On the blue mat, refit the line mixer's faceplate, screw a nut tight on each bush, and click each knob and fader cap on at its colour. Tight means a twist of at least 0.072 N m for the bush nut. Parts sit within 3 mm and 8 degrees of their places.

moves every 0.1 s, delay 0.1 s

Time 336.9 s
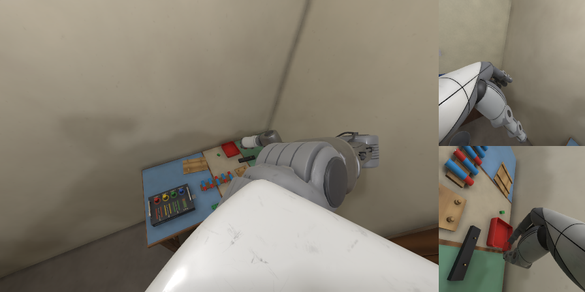C547 R538675410502584555400500502007t516533634i518565635m507548567r489547560e606586327 L396515173486567573599511508104t509510633i525388635m507387635r489387631e428559094 E442547

R465500469499482500500
R465500469500481500500
R465500469500481501500
R465499470499482501500
R465499470499482500500
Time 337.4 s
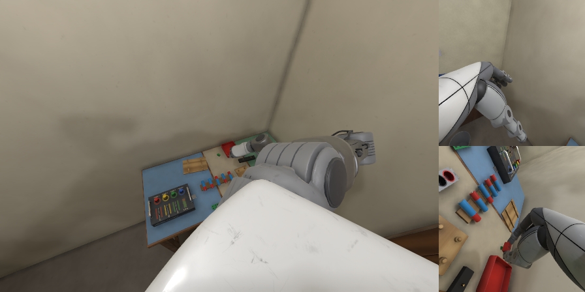C547 R519676393483584552405500469007t516533634i518565635m507548567r489547560e605586330 L396515173486567573599511508104t509510633i525388635m507387635r489387631e428559094 E442547

R465500469499481500500
R465500470499482500500
R465500470499482500500
R466500471499482500500t505521493
R465499470500481500500
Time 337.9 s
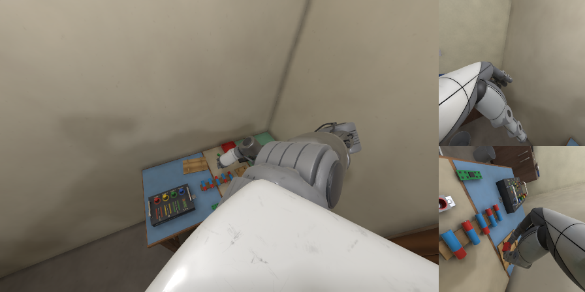C547 R499676376467584544421501439007t516533634i518565635m507548567r489547560e599585339 L396515173486567573599511508104t509510633i525388635m507387635r489387631e428559094 E442547

R465499470500481500500
R465499471499482500500t505521493
R465499470499482500500t506521493e474510519
R465499471499481500500t506521493e471511519
R465500471499481500500t506521493i502480493e468511520
